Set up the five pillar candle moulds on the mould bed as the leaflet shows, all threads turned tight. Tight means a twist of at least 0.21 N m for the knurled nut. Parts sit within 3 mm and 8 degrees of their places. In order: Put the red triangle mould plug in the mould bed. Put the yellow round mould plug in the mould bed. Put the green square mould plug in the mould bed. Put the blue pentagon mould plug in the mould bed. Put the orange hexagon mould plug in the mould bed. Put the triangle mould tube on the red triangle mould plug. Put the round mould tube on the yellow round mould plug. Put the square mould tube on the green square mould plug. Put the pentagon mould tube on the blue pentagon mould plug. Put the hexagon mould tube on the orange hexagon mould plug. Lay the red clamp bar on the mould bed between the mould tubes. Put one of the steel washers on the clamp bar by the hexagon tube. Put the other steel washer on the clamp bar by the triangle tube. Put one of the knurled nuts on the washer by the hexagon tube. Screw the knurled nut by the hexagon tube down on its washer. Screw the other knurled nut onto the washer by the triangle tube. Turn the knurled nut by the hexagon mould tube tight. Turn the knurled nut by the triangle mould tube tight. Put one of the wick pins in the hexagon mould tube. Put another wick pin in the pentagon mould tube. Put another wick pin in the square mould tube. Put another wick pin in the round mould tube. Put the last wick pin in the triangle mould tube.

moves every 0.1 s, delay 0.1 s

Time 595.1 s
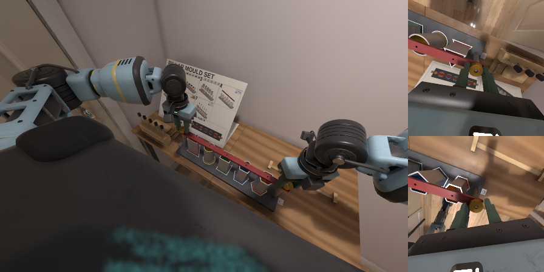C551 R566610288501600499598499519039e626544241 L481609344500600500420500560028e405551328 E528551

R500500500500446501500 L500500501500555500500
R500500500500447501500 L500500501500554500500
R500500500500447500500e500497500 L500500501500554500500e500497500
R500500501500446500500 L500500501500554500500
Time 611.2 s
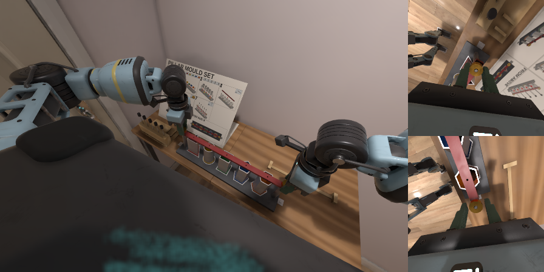C551 R566610288500600499543501590039e626544241 L481610344501600500543500590028e405550328 E528551

R500500500500447500500e500497499 L498500501500553500500
R500501500500447500500 L498500501500553500500
R499500500500446500500 L498500501500554500500
R499501500499446500500 L499500502500553500500e501497501
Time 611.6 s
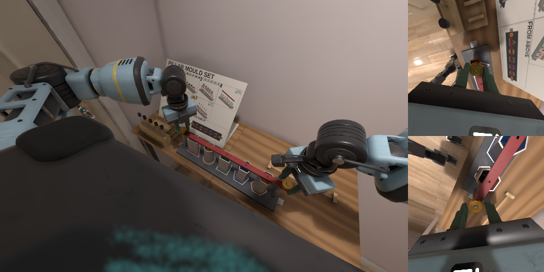C551 R566611288500600499464501593039e626544241 L481610344500600499595500530028e405551328 E528551

R500499501500446500500 L499500502501553500500
R500500500500446500500e500496500 L499500502501554500500
R500500500500447500500 L499500502500554500500
R500500500500446500500 L500500502500554499500
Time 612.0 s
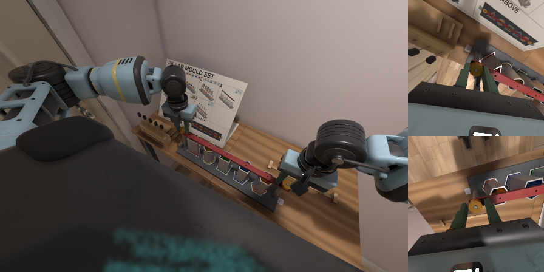C551 R566610288500600499407501536039e626543242 L480610344500600499587500450028e405550328 E528551

R500501500499446500500 L500500502500553499500
R500500500499447500500 L500500501500549499500e499497500
R500500501500447500500e500497501 L500500501500531499500
R500500501500450500500
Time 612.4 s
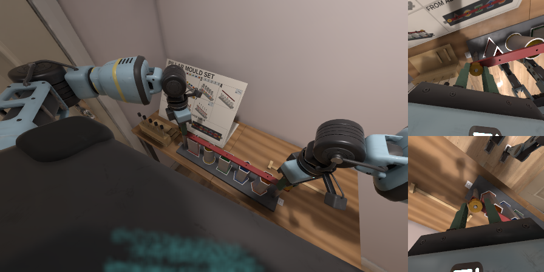C551 R566610288501600498410500457039e626542242 L480610344500600499537499407028e405549328 E528551

R500500500500468500500
hold
hold
hold
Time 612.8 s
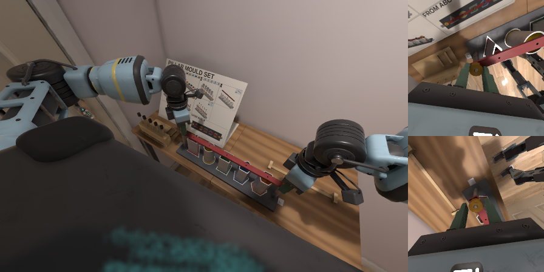C551 R566610288501600498425500433039e626542242 L480610344500600499536499407028e405549328 E528551

R500500500500500500478 L501500501500500500510
hold
hold
hold
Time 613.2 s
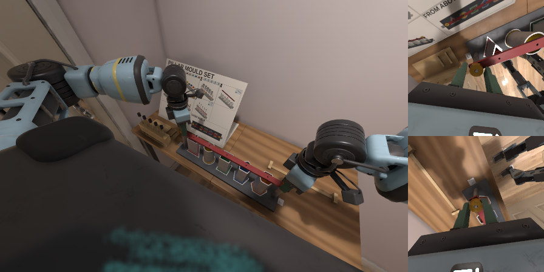C551 R566610288501600499425500433029e626542242 L480610344500600499536499407038e405549328 E528551

R500500500500512500500
R500500500500533500500
R500500500500547500500e500499500 L500500500500488499500
R499500500500550500500 L500500500500466500500
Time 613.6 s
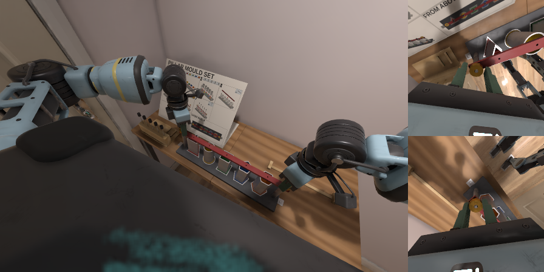C551 R566610288501600498405500470029e626542242 L480610344500600499542499409038e405549328 E528551

R499500500500551500500 L499500500500451500500
R499500500500552500500 L500500500500447500500
R499500500500552500500e500499499 L500500500500446500500e500499500
R499500500500551500500 L500500500500446501500
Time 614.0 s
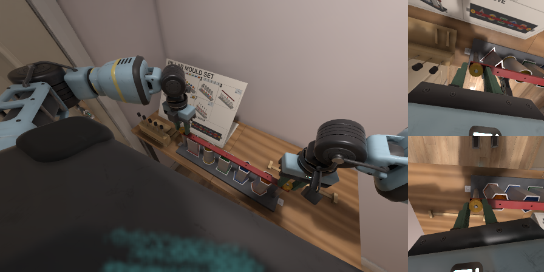C551 R566610288500600498412501547029e626543241 L480610344501600499594499466038e405550328 E528551

R499500500500551500500 L499500500500447501500
R499500500500551500500 L499501500500447500500
R498500500500551500500e500499500 L500500500500446500500e500499500
R498500500500552500500 L500499500500446500500
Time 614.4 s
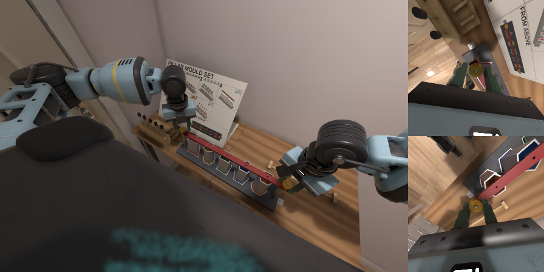C551 R567611288500600499470501595029e626543241 L480610344500600499589500545038e405551328 E528551

R498500501500552500500 L500499500500446500500
R498500501500551500500 L499501500500446500500
R499500501500541500500e500499501 L499500500500446500500e500500500
R500500501500520500500 L499500500499447500500
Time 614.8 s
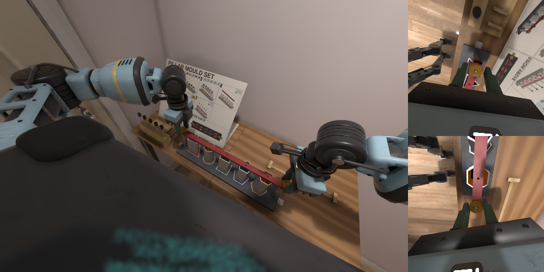C551 R566611288500600499540501592030e626544241 L481610344500600500527500596038e405551328 E528551

L500500500499447500500
R500500500500501500500 L500500500500446501500
L500500500500446501500e502499501
L501500500500446500500
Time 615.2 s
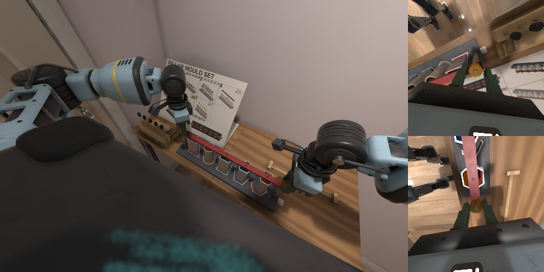C551 R566610288500600499544501590029e626543241 L480610344500600499448500585038e405551328 E528551

L501500500500447500500
L500500500500447500500
L500500500500446500500e500499500
L500500500500446500500
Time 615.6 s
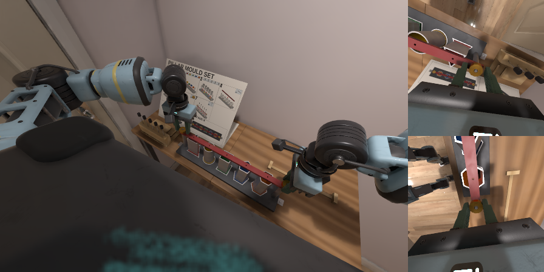C551 R566610288500600499544501590029e626543241 L480610344500600499402500520038e405552328 E528551

L500500500500446500500
L500501500500447500500
L500500500500447500500e500499500
L500500500500446500500
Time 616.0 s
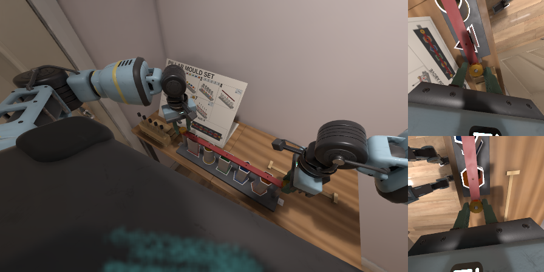C551 R566610288500600499544501590029e626543241 L480610344500600499419500442038e405552328 E528551

L500500500500446500500
L500500500500447500500
L500500500500458500500
L500500500500480500500
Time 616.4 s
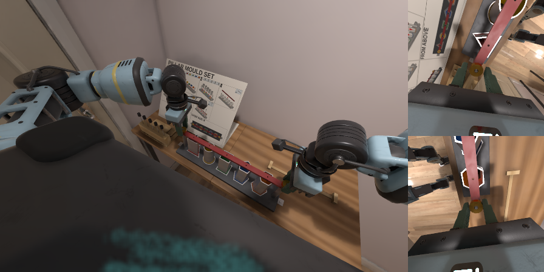C551 R566610288500600499544501590029e626543241 L480610344500600499480499402038e405553327 E528551

hold
hold
R501500500500510500500 L500500500500500500478
R501500500500518500500
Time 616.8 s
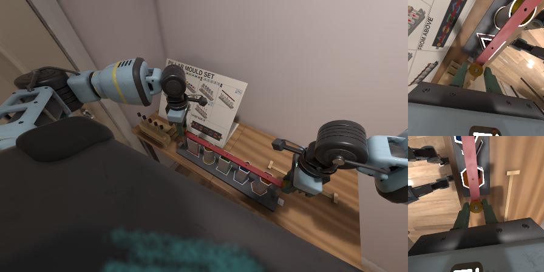C551 R566610288500600499549501587029e626543241 L480610344500600499484499401037e405554327 E528551

R500500500500513500500
L500500501500504500500
L500500501500522500500e500496500
L500500501500542500500
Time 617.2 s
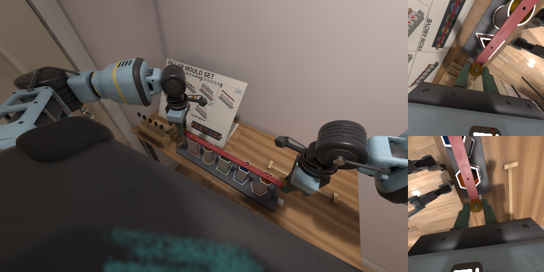C551 R566611288500600499558501581029e626544241 L480610344500600499470499405028e405553328 E528551

L500500501500550500500
L500500501500552500500
L500500501500552499500e499497500
L500500501500551499500
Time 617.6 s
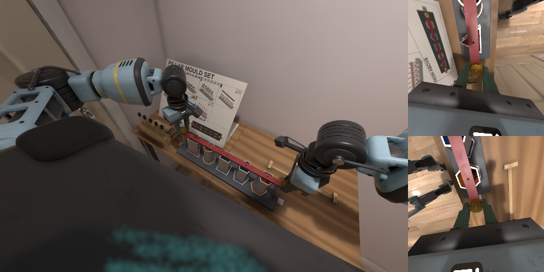C551 R566611288500600499558501581029e626544241 L481610344500600499412500453028e405553328 E528551

L500500501500552500500
L500500501500552500500
L500500501500552499500e499497500
L500500501500552499500
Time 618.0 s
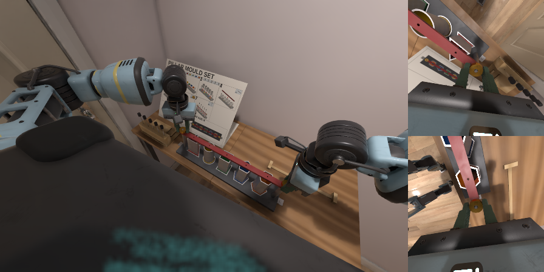C551 R566611288500600499559501581029e626544241 L481610344500600499405500530028e405552328 E528551

L500500501500552499500
L500500501500552499500
L500500501500552499500e499497500
L500500501500549499500
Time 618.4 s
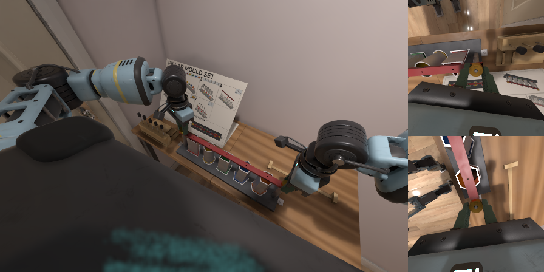C551 R566610288500600499559501581029e626544241 L481610344500600499454501589029e405551328 E528551

L499500500500531500500
hold
hold
hold
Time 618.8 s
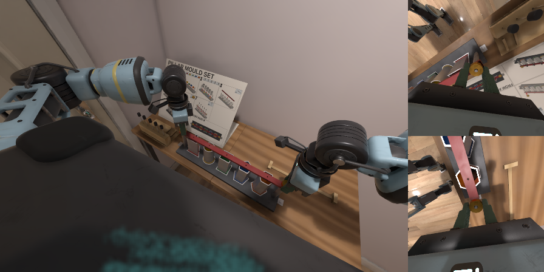C551 R566610288500600499559501581029e626544241 L481610344500600499480501598029e405551328 E528551

R499500501500501500510 L499500501500510500500
R500498500 L499500501500518500500
R502490498500499500500 L499500501500513500500
R507482495500497500500
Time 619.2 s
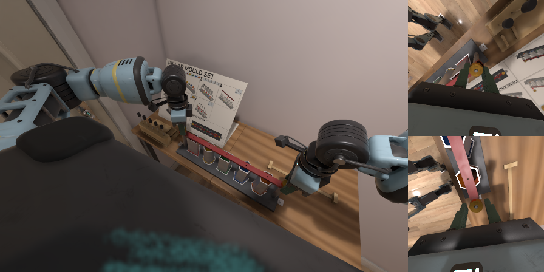C551 R567608287500600499558501581039e627543240 L481610344500600499496501600029e405551328 E528551

R518478486500493500500
R528476477500488500500
R535478471500485500500
R538480469500483500500e517491449
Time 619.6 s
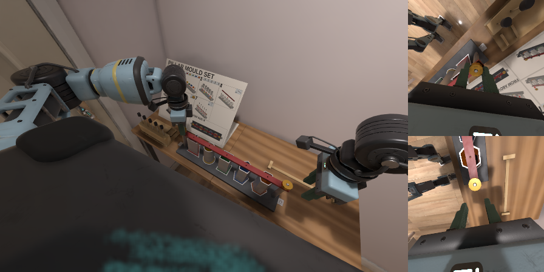C551 R578598279499600500544500590039e634539225 L481610344500600499497501600028e405551328 E528551

R539483468499483500500e514493446
R539485467499483499500
R539487468500483499500
R536491470499484500500
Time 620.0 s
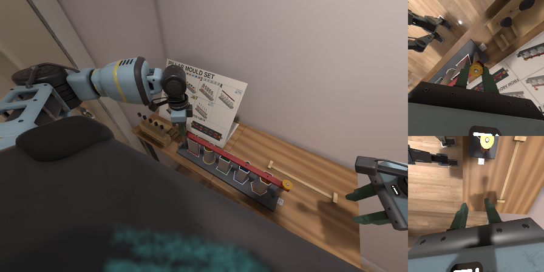C551 R595592265500600500519500598039e639538201 L481611344500600499497501600028e405551328 E528551

R527495477499487500500
R518499485500491500500
R509500493
R503500498499499499500
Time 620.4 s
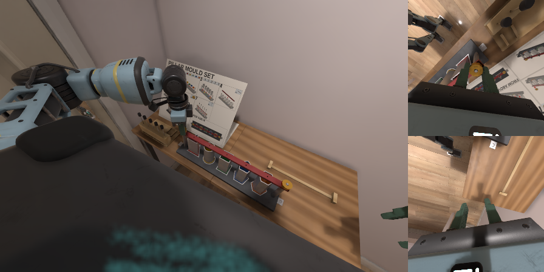C551 R604591257499600500506500600039e639540189 L481610344500600499497501600028e405551328 E528551

hold
R500500501500500500500
hold
L499500501501502500500
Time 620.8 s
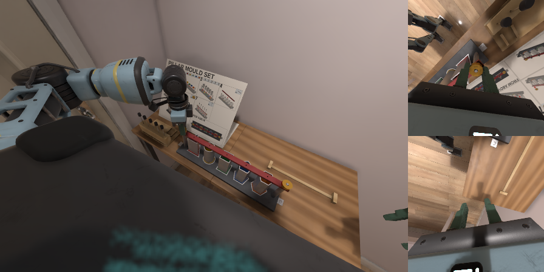C551 R604591257499600499505501600039e639540189 L481610344500600499497501600028e405551328 E528551

L499500501501510500500
L499500501500517500500
L500500501500514501500
L500500501
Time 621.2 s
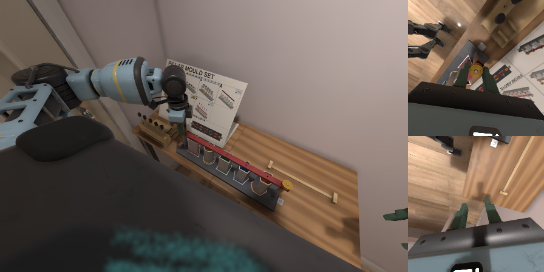C551 R604591257499600499505501600039e639540189 L481610344500600499513501599029e406552328 E528551

hold
hold
L500500501500510499500
L500500501500519499500
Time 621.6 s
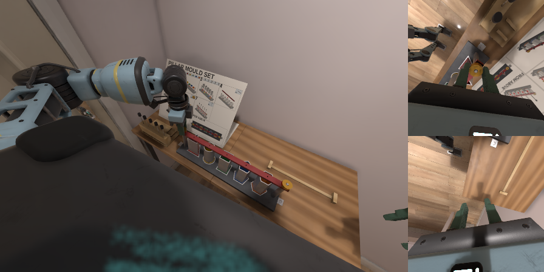C551 R604591257499600499505501600039e639540189 L481610344500600499520501598029e406552328 E528551

L500500501501514500500
hold
hold
L500500501500501500510
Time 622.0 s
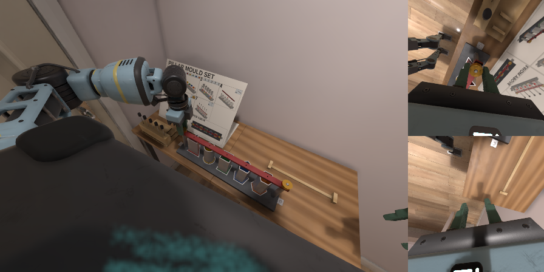C551 R604591257499600499505501600039e639540189 L481610344500600499531501595029e406552328 E528551

L500500501500501500509
L501500500500500500500
hold
L500498500
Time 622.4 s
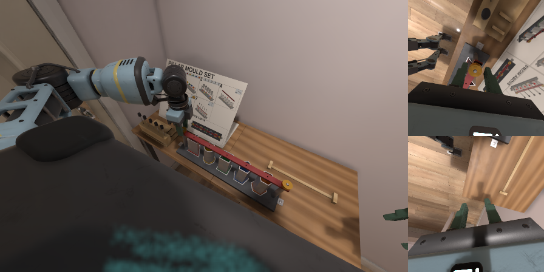C551 R604591257499600499505501600039e639540189 L481610344500600499532501595038e406552328 E528551

L497491500500497500500
L494483501500492500500
L490483503500483500500
L485488504500476500500e488492494
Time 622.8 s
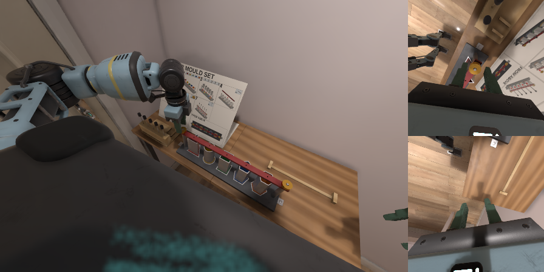C551 R604591257499600499505501600039e639540189 L478605345500600499518501598038e403550327 E528551

L481492505500472500500
L480494506500470500500
L480496506500468500500
L479499505500468500500
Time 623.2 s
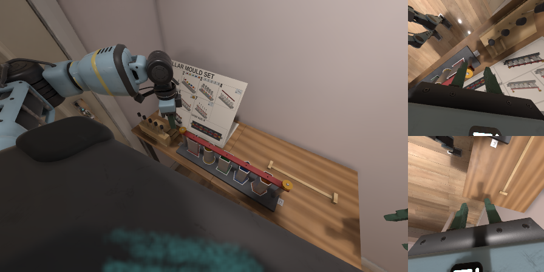C551 R604590257499600499505501600039e639540188 L469602347500600500473500596038e396548323 E528551

L479500505500469500500
L480501506500469501500
L481502506500470501500
L482503505500472500500
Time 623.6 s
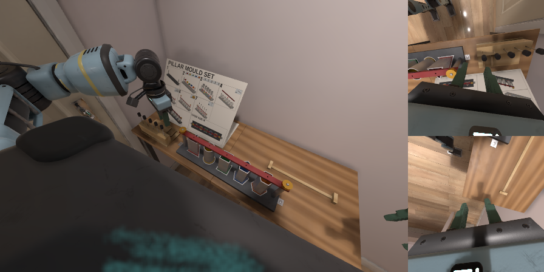C551 R604590257499600499505501600039e639540188 L460602350499600500431500573038e390548318 E528551

L486506503500479500500
L491509502500487500500
L496506501500494500500
hold
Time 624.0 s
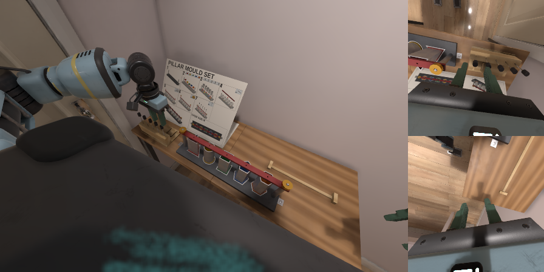C551 R604590257499600499505501600039e639540188 L456605351500600500417500555038e388548315 E528551

hold
L501504500500500500483
L501509500
L500514500e501500501
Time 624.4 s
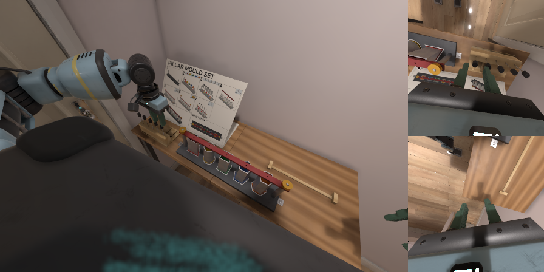C551 R604590257499600499505501600039e639540188 L456607351500600500417500555021e388549316 E528551

L500516500
L500512500
L500509499
hold
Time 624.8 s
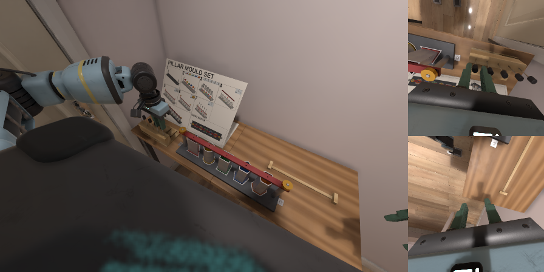C551 R604590257499600499505501600039e639540188 L456612350500600499417500555021e388549316 E528551

L500501500
hold
hold
L500500500500500500486
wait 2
